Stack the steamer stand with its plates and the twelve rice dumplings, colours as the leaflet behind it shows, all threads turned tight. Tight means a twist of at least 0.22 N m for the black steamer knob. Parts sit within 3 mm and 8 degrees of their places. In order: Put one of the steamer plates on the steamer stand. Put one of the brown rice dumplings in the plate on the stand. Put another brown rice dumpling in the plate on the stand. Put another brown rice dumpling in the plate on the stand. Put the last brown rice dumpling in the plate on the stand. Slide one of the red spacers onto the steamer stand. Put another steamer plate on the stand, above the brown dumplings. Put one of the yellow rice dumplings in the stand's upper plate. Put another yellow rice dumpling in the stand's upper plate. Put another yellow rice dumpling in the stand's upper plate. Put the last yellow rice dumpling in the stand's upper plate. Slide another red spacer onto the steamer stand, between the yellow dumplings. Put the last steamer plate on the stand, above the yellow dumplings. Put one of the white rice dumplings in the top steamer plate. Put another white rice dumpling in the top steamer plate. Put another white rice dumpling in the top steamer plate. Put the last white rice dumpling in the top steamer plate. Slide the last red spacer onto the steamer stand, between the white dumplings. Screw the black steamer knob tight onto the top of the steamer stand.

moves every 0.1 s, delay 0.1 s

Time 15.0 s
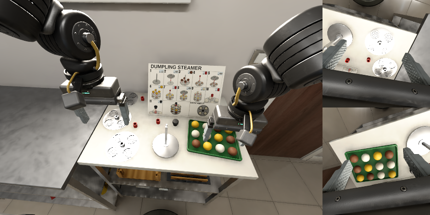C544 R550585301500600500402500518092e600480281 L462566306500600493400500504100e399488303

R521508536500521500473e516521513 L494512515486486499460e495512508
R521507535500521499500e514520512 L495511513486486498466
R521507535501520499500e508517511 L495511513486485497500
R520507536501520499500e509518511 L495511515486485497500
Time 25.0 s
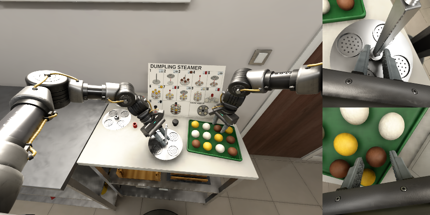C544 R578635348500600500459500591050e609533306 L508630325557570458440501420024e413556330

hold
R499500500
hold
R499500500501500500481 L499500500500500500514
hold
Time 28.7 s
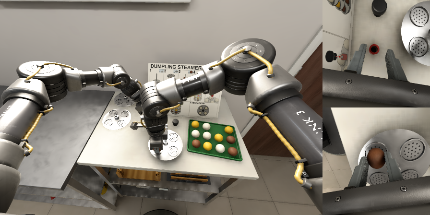C544 R496630318500600500497500600032e550532317 L496627363556582486477499403038e413549331

hold
R500501499
hold
R500501500500500500518
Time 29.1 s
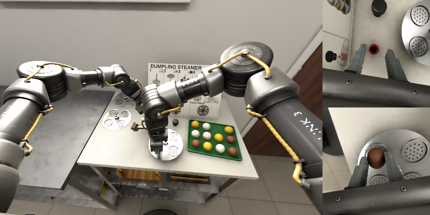C544 R496631318500600501497499600032e551533317 L496627364556582486477500403038e413549331

hold
hold
hold
R500498499
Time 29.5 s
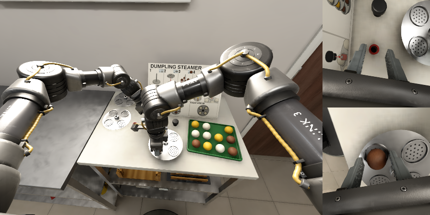C544 R496631318500600501497499600050e550533317 L496627364556582486477499403038e413549331

R500488499499501500500
R500475499499504500500
R501461498499510500500
R503454496499515500500
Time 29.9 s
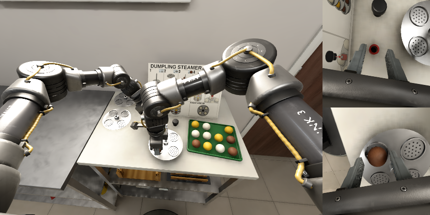C544 R496627318500600500500500600050e551530316 L496627363556582486477499403038e413549331

R506454491500517500500
R509460485500516500500e510466491
R513474480500514499500e511469491
R518487478500513500500e514480494
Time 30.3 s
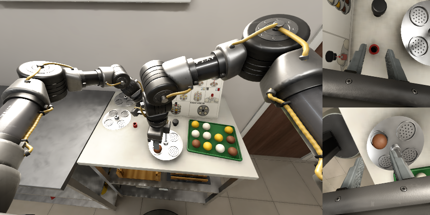C544 R498610314500600500520500598050e556518314 L496627363556582486477499403038e413549331

R527499485499514500500e524493499
R537504496499515500500e534501502
R545508509499517500500
R548509517500518500500
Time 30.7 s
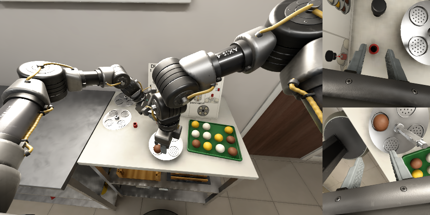C544 R508607309500600500539500592050e565514313 L496627364556582486477500403038e414549331

R549510523500520500500
R548512526500520499500
R546515527500520500500
R543520527500520500500
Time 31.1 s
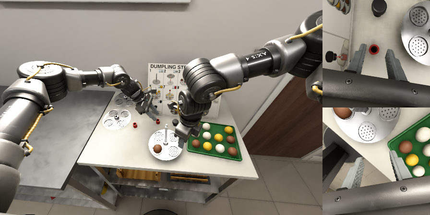C544 R527611316500600500561500579050e583518312 L496627364556582486477500403038e413549331

R537528522500519500500
R528532517500517499500
R517531510500514499500
R508525506501510500500
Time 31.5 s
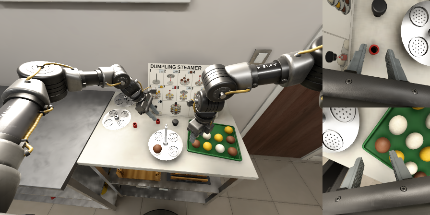C544 R542621325500600499580501561050e595527312 L496627363555582486477499403038e413549331

R502515502501505500500
Re498502501
hold
hold
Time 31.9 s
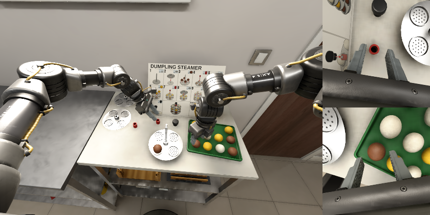C544 R544628326500600499585500553050e597532312 L496627363556582486477499403038e413549331

hold
R501509500
R501517500
R501521500
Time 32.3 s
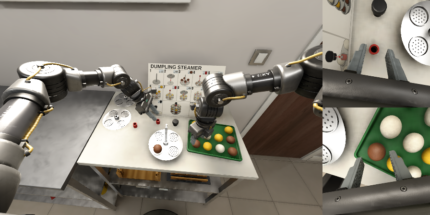C544 R544629327500600500585500553050e597532313 L496627364556582486477499403038e413549331

R500518500
R500511500
R500504499
hold
